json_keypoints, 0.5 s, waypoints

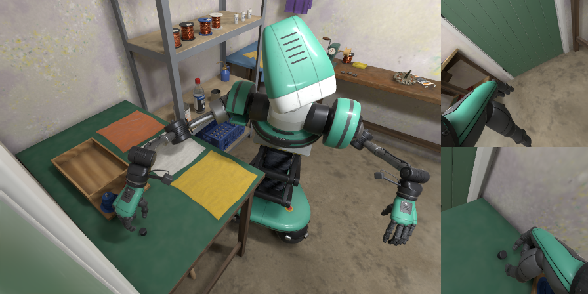R 707 -342 837, -1 0 -100, 100 -10 -1, 20, tips 15 22 124, 15 71 126, 6 43 74, -10 40 66, -22 39 59. L 311 459 684, 0 0 -100, -100 0 0, 96, tips 15 12 123, 21 -106 124, 4 -106 125, -13 -107 122, -28 -104 102. Base. Camera 930 43 1488, -67 -29 -68, -38 92 -1
{"right": {"points": [707.3, -341.5, 956.7, 686.6, -340.0, 836.8, 726.4, -343.8, 836.6], "thumb": [15.2, 22.3, 124.3], "index": [15.5, 71.2, 125.5], "middle": [6.5, 43.4, 74.3], "ring": [-9.8, 40.2, 65.6], "little": [-21.6, 38.9, 59.2]}, "left": {"points": [311.6, 459.0, 804.1, 253.4, 459.3, 684.2, 369.4, 459.2, 684.0], "thumb": [15.0, 12.0, 123.1], "index": [21.1, -105.6, 124.2], "middle": [4.0, -106.2, 125.3], "ring": [-12.6, -106.9, 121.5], "little": [-28.2, -104.4, 102.2]}, "base": [0.0, 0.0, 0.000]}

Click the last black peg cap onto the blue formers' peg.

{"right": {"points": [713.0, -334.6, 939.0, 692.7, -333.0, 819.0, 732.8, -336.9, 819.0], "thumb": [15.3, 22.1, 124.3], "index": [15.4, 70.5, 125.5], "middle": [6.4, 43.5, 74.5], "ring": [-9.9, 40.2, 65.5], "little": [-21.1, 39.4, 58.9]}, "left": {"points": [311.5, 459.1, 804.4, 253.4, 459.3, 684.5, 369.4, 459.2, 684.4]}}
